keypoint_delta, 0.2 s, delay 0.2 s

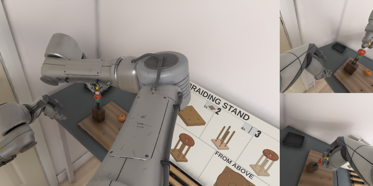R -107 554 625, 0 100 0, 83 0 56, 8, tips 17 38 133, 25 62 135, 6 63 135, -11 44 68. L -229 647 574, 61 74 27, 40 0 -92, 15, tips 15 -29 135, 17 -72 135, 7 -47 80, -11 -44 71. Base. Camera 737, 7 67 74, 99 -10 0

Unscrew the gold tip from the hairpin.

R502499499519500496477500504t501514495i499492497m500493497r500501495 L501500500499500499499500499t500500500i500500500m500500501r500500500 B500500500
